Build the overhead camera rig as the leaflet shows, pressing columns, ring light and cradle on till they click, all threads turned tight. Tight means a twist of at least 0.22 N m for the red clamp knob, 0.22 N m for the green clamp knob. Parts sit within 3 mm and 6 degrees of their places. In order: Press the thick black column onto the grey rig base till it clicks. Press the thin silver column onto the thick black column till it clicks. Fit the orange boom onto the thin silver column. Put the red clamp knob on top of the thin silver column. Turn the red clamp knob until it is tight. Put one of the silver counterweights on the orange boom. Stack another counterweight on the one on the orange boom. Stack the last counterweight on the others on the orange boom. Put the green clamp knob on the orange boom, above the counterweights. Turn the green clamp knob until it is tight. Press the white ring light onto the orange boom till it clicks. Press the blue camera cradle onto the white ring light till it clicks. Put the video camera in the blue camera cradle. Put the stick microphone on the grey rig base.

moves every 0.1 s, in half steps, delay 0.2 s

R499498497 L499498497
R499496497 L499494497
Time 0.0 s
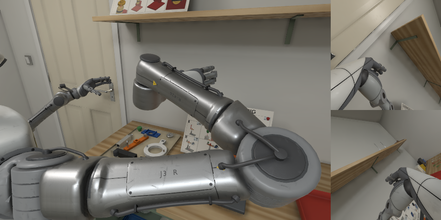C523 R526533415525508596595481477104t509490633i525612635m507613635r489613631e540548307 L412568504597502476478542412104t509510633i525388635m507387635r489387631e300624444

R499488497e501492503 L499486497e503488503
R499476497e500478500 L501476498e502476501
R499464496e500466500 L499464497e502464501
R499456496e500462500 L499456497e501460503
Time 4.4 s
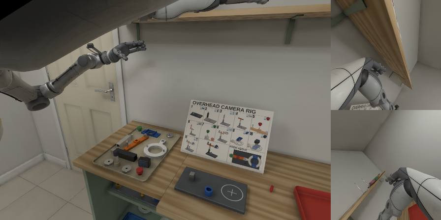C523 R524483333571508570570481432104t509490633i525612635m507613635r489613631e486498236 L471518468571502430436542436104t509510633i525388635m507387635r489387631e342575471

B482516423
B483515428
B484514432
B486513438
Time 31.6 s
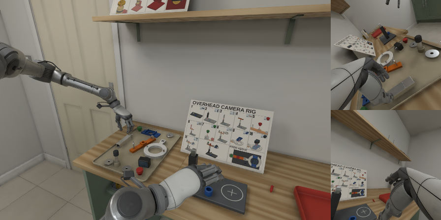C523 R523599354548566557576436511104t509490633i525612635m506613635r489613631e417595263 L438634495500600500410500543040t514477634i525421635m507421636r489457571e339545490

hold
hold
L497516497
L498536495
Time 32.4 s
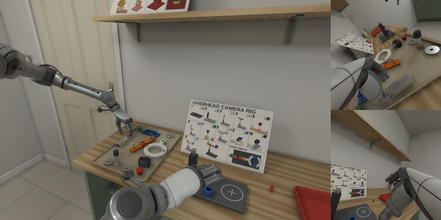C523 R523599354548566557576436511104t509490633i525612635m506613635r489613631e417595263 L438644494500600500409500542040t514477634i525421635m507421636r489457571e341552488

L496514499
hold
hold
Lt500498500m500503500
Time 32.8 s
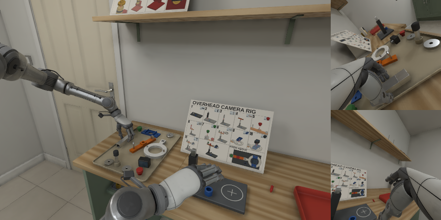C523 R523599354548566557576436511104t509490633i525612635m506613635r489613631e417595263 L438648494500600500409500542040t514477634i525421635m507421636r489457571e342555487

Lt501495500i500504501m500506500
hold
Lt501495500i500504500m500506499
L499498497t501495500i500506500m500506500
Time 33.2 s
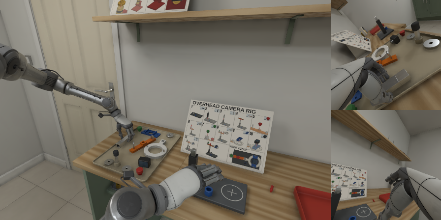C523 R523599354548566557576436511104t509490633i525612635m506613635r489613631e417595263 L438648494500600500409500542032t515473634i525424636m507427636r489457571e342555487

Li500506500m500506500
Lt501496500i500506500m500505500
Lt500501500i500506500m500500499
Li500506499
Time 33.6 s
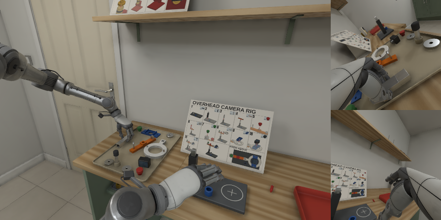C523 R523599354548566557576436511104t509490633i525612635m506613635r489613631e417595263 L438648494500600500409500542024t515471635i525431636m507432636r489457571e342555487

Lt501494499i500503499m500504499
Lt502483496i499505498m499508498r500500498
Lt503475493i498508497m499512496r500500497
Lt503475491i498510496m499512495r500500497
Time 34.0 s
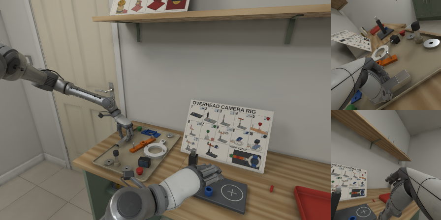C523 R523599354548566557576436511104t509490633i525612635m506613635r489613631e417595263 L438648494500600500409500542022t515470634i526432635m507433635r489457570e342555487

Lt502476492i498511496r500500497
Lt502476492r500500497
Lt502477493m500513495r500500497
Lt502477493r500499497
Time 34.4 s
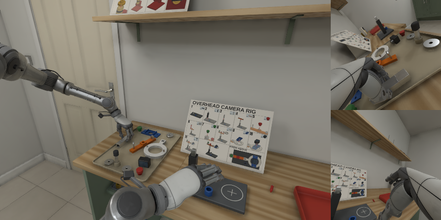C523 R523599354548566557576436511104t509490633i525612635m506613635r489613631e417595263 L438648494500600500409500542021t515469634i525432635m507433635r489457566e342555487

L499492497t502476493r500499497
L499472497t502476493r500499497
L501448496504500499500t502476493i499511497r500499497
L515426482515500494500t502476492
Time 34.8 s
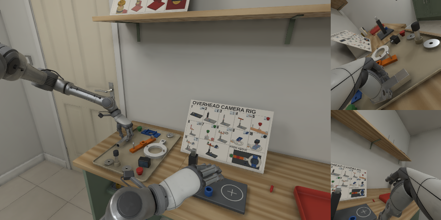C523 R523599354548566557576436511104t509490633i525612635m506613635r489613631e417595263 L438644494500600500409500542021t515469634i525432635m508433636r489455562e341554487

L529414459523500489500t502476492r500499499
L546416442528502486500t502476492r500498499e481516489
L555424432531502485500t502476492m498513494
L562432430531500483500t502477492
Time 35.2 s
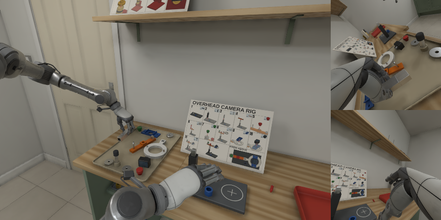C523 R523599354548566557576436511104t509490633i525612635m506613635r489613631e417595263 L444629488506599515409499542021t515469634i526432636m508432636r489454561e337549488

L565438429531500483500t502477492
L568444426533500484500t502477492
L568446426533500484500t502476492
L569448424534500482500t502477492
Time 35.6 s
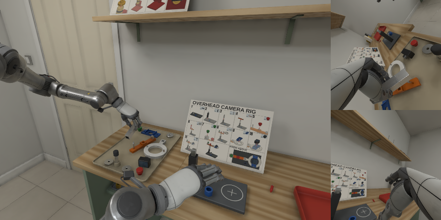C523 R523599354548566557576436511104t509490633i525612635m506613635r489613631e417595263 L461615472518590540409499542021t515469634i526432636m506433635r489453560e343566481

L569452422534502482500t502477492
L569454422533502484500t502477492
L571454423533500484500t502477492
L571458423533500484500t501477492
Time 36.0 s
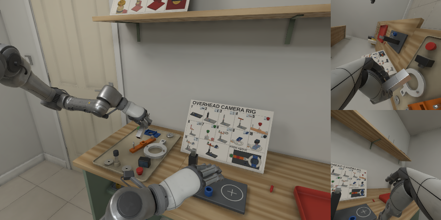C523 R523599354548566557576436511104t509490633i525612635m506613635r489613631e417595263 L477604457528574561409500542021t515469634i526432636m506433635r489453560e360581474

L572460421533502484500t501477492
L572462421533502484500t501477493
L572464421533500484500t501477493m500513494
L572466421533500484500t501477493
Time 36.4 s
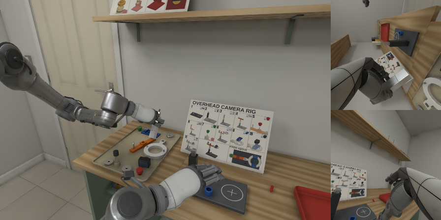C523 R523599354548566557576436511104t509490633i525612635m506613635r489613631e417595263 L494595441535553577409500542021t515469634i526432636m506433635r489453560e383590462

L573468424533502484500t501477492
L573472424533502484500t501476492
L573476424533502484500t501476493
L567480428531502485500t501476493
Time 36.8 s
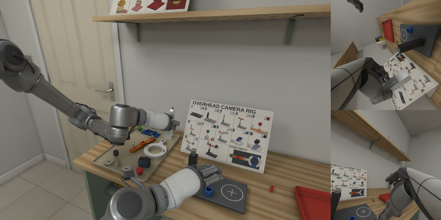C523 R523599354548566557576436511104t509490633i525612635m506613635r489613631e417595263 L510588425540528587409500542021t515469634i526433635m507433635r489453560e403593449

L560484436525502488500t501476493
L550492447523502489500t501476492
L542500457518502491500t501476492
L530512468513502494500t501476492
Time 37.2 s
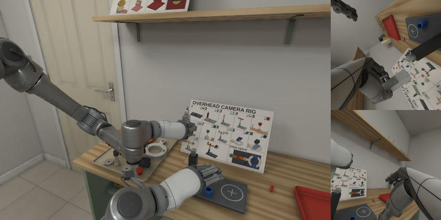C523 R523599354548566557576436511104t509490633i525612635m506613635r489613631e417595263 L523585412542507591409500542021t515469634i526433635m507433635r489453560e417592437

L518522479510502495500t501476492
L508524490t501477492
L501522498t501477492
L497512501500500500500t501477493
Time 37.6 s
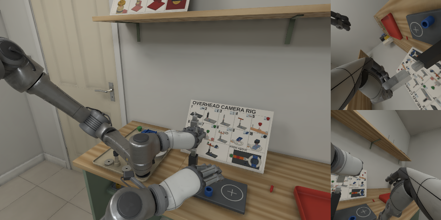C523 R523599354548566557576436511104t509490633i525612635m506613635r489613631e417595263 L528589408542500591409500542021t515469634i526433635m507433635r489453560e421592432

L496504499t501477493e506494502
Lt501477493e508494503
Lt501476493
Lt501476493
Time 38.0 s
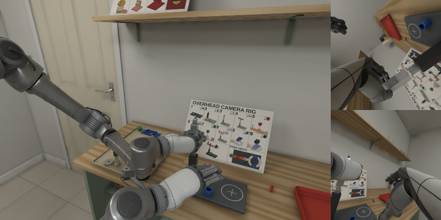C523 R523599354548566557576436511104t509490633i525612635m506613635r489613631e417595263 L527591408542500591409500542021t515470634i526433635m507433635r489453560e421591432

L498496499t501476493
L498498499t501476493
L498502499501502498500t501476493
L498508499503502499500t501476492
L498510499t501476492
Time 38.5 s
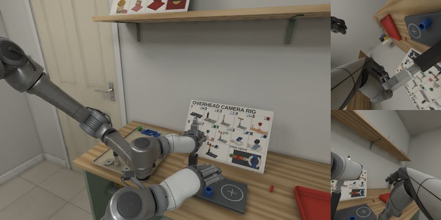C523 R523599354548566557576436511104t509490633i525612635m506613635r489613631e417595263 L528591408543500590410500543021t515469635i526433635m507433635r489453560e421591432

L499510497t501476492m499514494
L499508497t501477493
L498506499t501477493
Lt501477493
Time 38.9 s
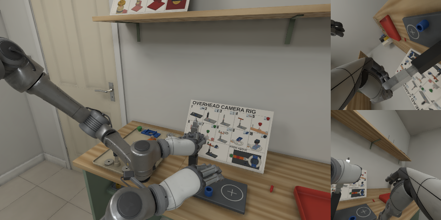C523 R523599354548566557576436511104t509490633i525612635m506613635r489613631e417595263 L528594408543499590410500543021t515469634i526433635m507433635r489453560e421592432

Lt501477493
L496498499t501477493
Lt501477493
Lt501477493
Lt501477493
L498498499t502471489i498513495m498516492r500501501
L498508499t505454477i497522491m498524486
L498520499501498498500t508445467i496528487m498529482
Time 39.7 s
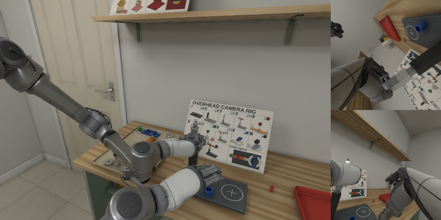C523 R523599354548566557576436511104t509490633i525612635m506613635r489613631e417595263 L528595408543499590410500543021t515469634i526433635m507433635r489453560e421592432

L496524499t508445467m499530482
L498524499t508445467i495528487r500500499
L499522497t508445467i499529487
L499520497t507446467
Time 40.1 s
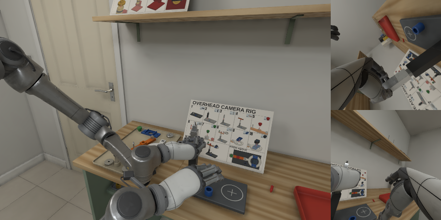C523 R523599354548566557576436511104t509490633i525612635m506613635r489613631e417595263 L527599409542498591409500542019t515468634i521433635m506433635r489454561e420593430

L497528501t507445466i494528487
L497532501t509445465i495529486m499529484
L497532501t509444465
L497532501497500503500t509445465
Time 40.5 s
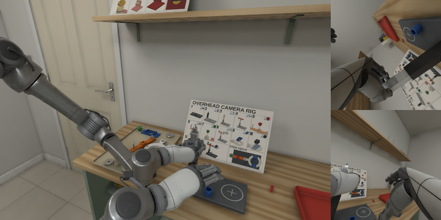C523 R523599353548566557576435511104t509490633i525612635m506613635r489613631e417595263 L528600408542497591409502542019t515469634i526434635m506433635r489454560e420593430

Lt509445465
Lt509445465
Lt509445465
Lt509445465
L497526501t509445465
L497516501t509445465
L497506501t509445465
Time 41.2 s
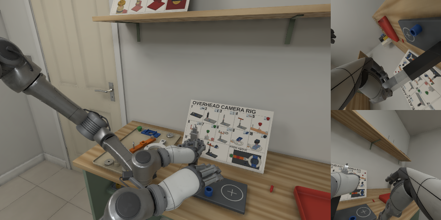C523 R523599353548566557576435510104t509490633i525612635m506613635r489613631e417595263 L528601408542497591409502542019t515468634i523433635m505433635r489454560e420593429

L497498501t509445465
L496492499t509445465
L496490499t509445466
L496490499t509445466
